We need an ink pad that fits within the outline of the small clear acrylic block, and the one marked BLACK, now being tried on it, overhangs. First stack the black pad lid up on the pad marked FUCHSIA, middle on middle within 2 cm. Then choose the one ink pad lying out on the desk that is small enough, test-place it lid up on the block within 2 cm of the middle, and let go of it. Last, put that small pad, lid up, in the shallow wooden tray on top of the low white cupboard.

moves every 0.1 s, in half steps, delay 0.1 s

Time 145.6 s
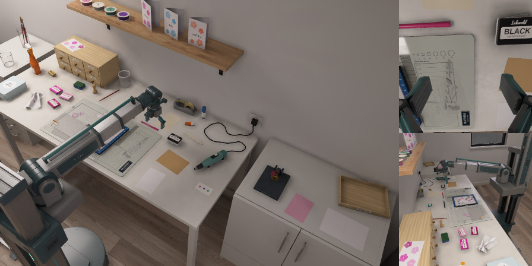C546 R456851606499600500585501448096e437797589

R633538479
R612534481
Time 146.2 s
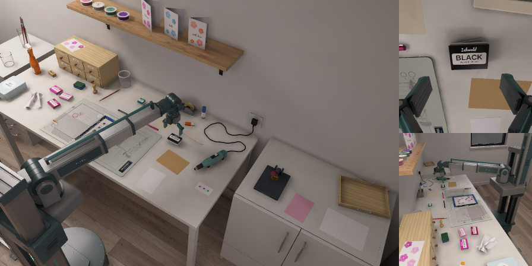C546 R480858602499600500585500448096e461803587

hold
hold
R501518501
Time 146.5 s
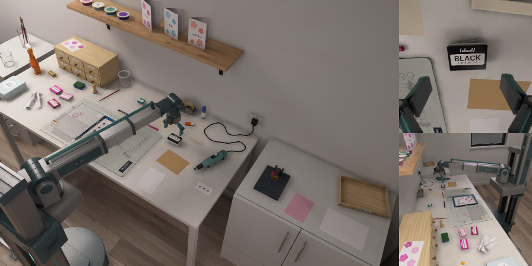C546 R481858602500600500585500448096e461803587

R506536503
R510562504
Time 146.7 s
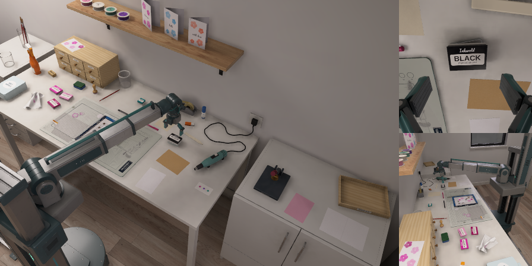C546 R481859602500600500585500448096e461804587

R511578506
R510578504
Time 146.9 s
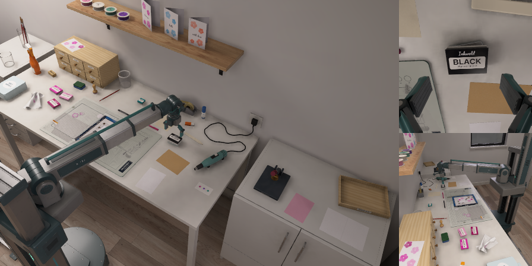C546 R481863603500600500585500448096e462807587

R506566503
R501550501
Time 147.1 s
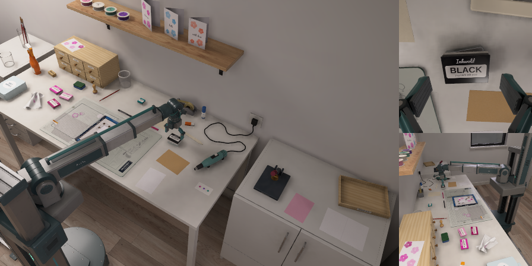C546 R482869603500600500585500448096e463813587

R500536500
R500522500
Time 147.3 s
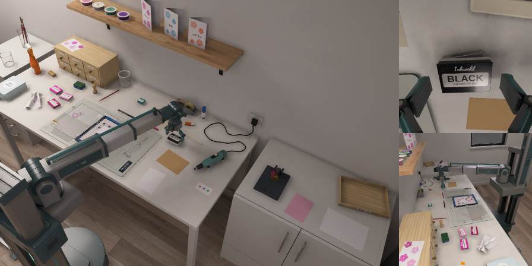C546 R482874603500600500585500448096e463817588

hold
hold
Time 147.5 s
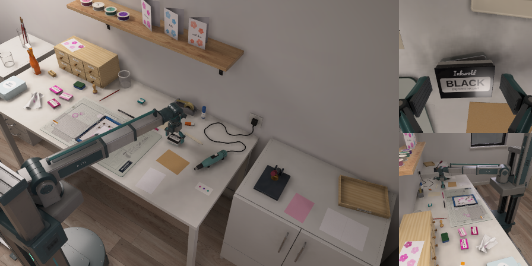C546 R482876603500600500585500448096e463819587

hold
R500500500500500500460
R500500500500500500460
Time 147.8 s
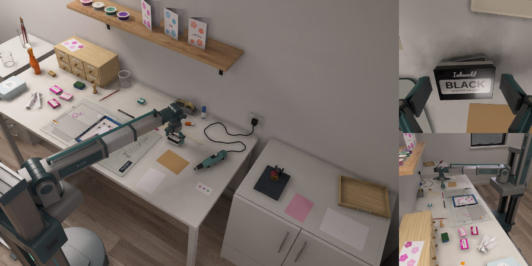C546 R482877603500600500585500448096e463819587

R500500500500500500460
R500500500500500500460
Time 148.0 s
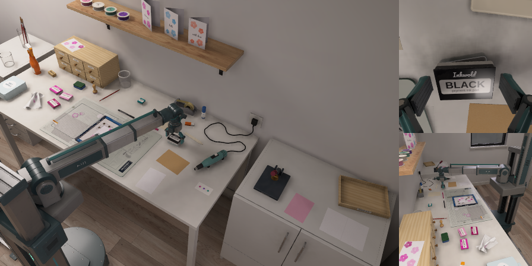C546 R482877603500600500585500448090e463819587

R500500500500500500460
R500500500500500500490
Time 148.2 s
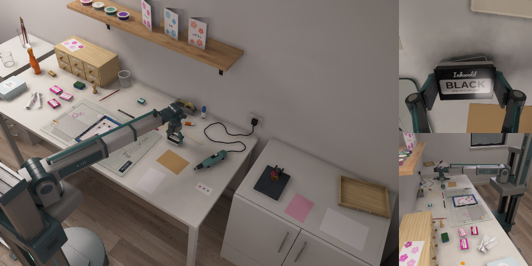C546 R482877603500600500585500448075e463819587

R500500500500500500490
R500500500500500500490
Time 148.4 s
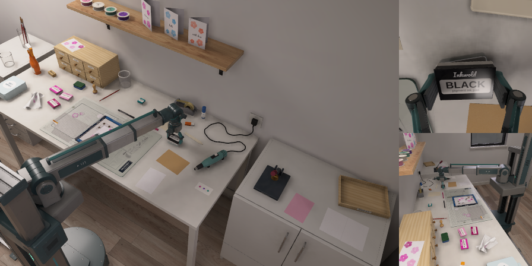C546 R482877603500600500585500448075e463819587

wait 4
R500480500
R499458501
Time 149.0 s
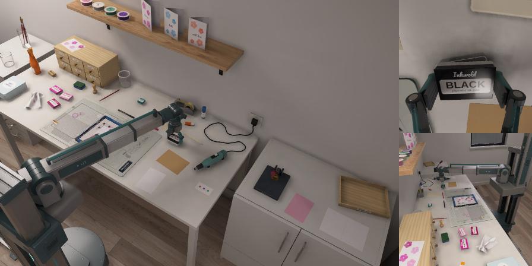C546 R482877603500600500585500448075e463819587

R486424509
R468402516
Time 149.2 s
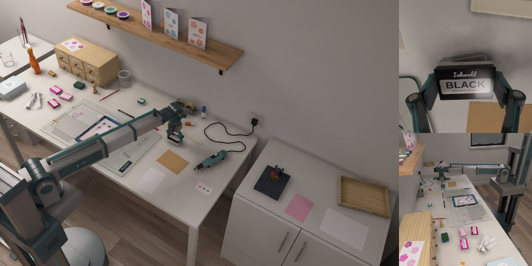C546 R482874603500600500585500448075e463817587

R438402531
R411418544
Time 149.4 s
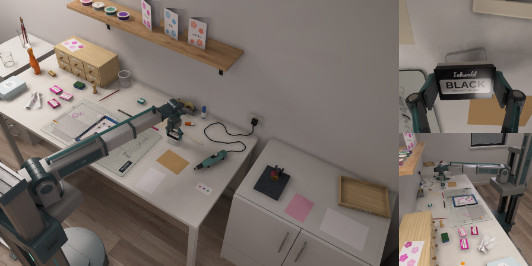C546 R481867604500600500585500448075e462811588

R387446557
R376466563
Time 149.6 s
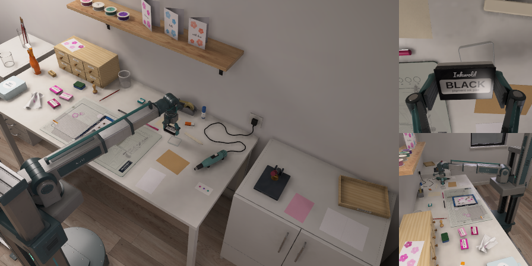C546 R475860607500600500585500448075e456805591

R369484564500502500500
R367492566
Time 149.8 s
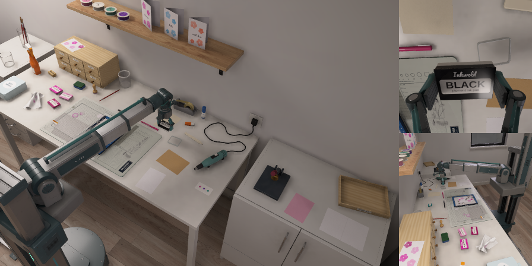C546 R465856612500600500585500447075e447802595

R367498566
R367498566
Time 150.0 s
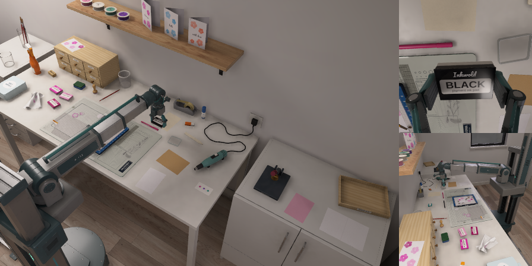C546 R455856617501600500585499447075e438801599

R367500566501502501500
R366500567
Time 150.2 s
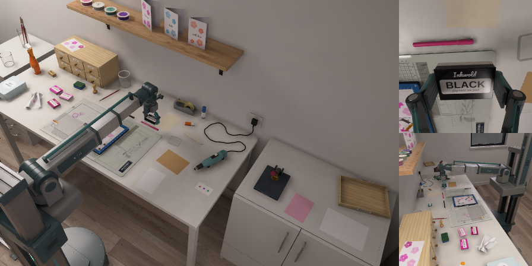C546 R445856622501600500585499447075e429801603

R366500567
R366500567499502501500
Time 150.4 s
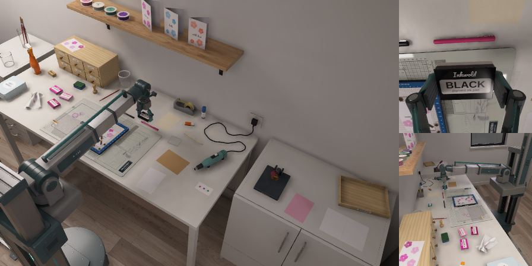C546 R437856626501600500584499446075e420801607

R367500566
R367500566500502500500
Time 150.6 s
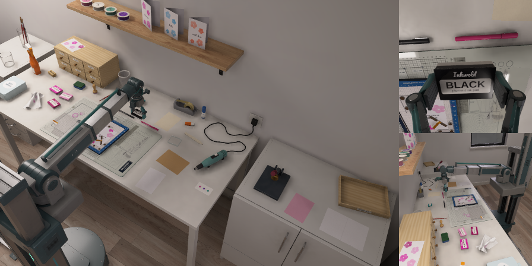C546 R423856633501600500584499446075e410801612

R367500566501502501500
R366500567501502501500
